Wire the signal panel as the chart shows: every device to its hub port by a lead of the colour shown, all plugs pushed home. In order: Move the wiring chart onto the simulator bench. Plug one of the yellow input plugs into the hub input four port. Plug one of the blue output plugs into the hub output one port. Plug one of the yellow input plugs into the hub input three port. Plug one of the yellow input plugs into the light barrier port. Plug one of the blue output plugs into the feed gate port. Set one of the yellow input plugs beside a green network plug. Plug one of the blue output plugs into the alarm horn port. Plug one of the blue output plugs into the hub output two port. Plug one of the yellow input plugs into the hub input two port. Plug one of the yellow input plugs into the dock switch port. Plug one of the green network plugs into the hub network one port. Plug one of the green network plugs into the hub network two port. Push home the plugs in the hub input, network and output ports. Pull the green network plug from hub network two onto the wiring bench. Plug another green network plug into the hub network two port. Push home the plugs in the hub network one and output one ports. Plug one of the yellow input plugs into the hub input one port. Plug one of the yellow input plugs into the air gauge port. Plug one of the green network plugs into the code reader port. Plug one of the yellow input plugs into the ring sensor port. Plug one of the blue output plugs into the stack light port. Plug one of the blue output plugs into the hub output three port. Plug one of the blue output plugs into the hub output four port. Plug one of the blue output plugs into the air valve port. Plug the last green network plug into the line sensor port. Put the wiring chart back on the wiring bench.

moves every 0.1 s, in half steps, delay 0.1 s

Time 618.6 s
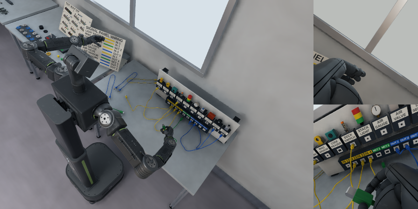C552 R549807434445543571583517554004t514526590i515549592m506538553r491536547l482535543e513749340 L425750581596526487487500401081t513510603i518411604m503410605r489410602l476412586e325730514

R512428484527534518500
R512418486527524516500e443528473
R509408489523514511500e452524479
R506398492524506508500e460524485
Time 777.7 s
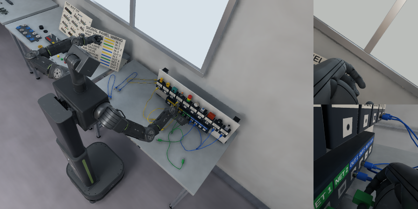C552 R598835469540583539574496433005t515525591i515548593m505538553r491536547l482535543e516789409 L426750582596526487487500401014t514479590i514442591m505463562r491467556l482467550e326747514

hold
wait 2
R501496499
R503496500
R506496503
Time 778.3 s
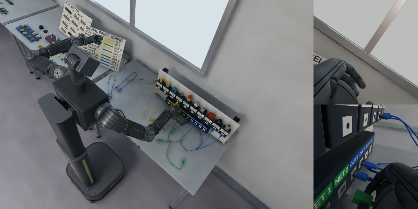C552 R598836469540583539574496433005t515525591i515548593m505538553r491536547l482535543e516789409 L426750582596526487487500401014t514479590i514442591m505463562r491467556l482467550e326747514

R507496507
R508498509
R508498509
hold
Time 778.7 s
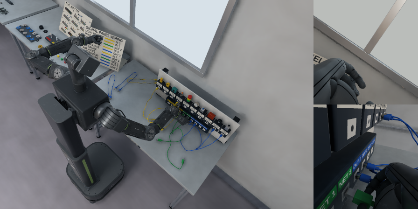C552 R600835470540583539574496433005t514525591i515548593m505538553r491536547l482535543e517788411 L426750582596526487487500401014t514479590i514442591m505463562r491467556l482467550e326747514

hold
Rt501507497i502491495
Rt501508497i502490495
Rt501509496i502489494
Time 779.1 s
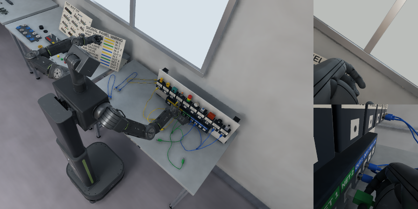C552 R600835470540583539574496433005t514525591i515548593m505538553r491536547l482535543e517788412 L426750582596526487487500401014t514479590i514442591m505463562r491467556l482467550e326747514

Rt501510496i502488494
Rt502512494i502487492
R499496501
R499492501
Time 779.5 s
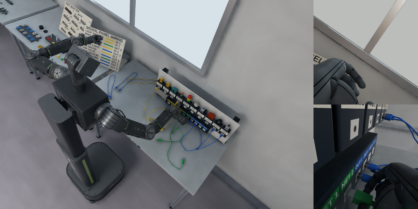C552 R600835470540583539574496433004t514525591i516547593m505538553r491536547l482535543e517788412 L426750582596526487487500401014t514479590i514442591m505463562r491467556l482467550e326747514

R497490503i502486492
R496488504
hold
R497492503
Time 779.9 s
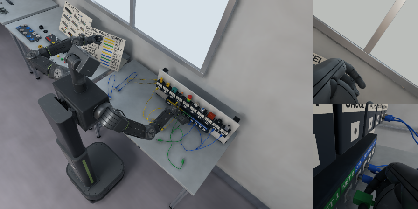C552 R600835470540583539574496433004t514525591i515548594m505538553r491536547l482535543e517788412 L427750582596526487487500401014t514479590i514442591m505463562r491467556l482467550e326747514

hold
hold
hold
hold
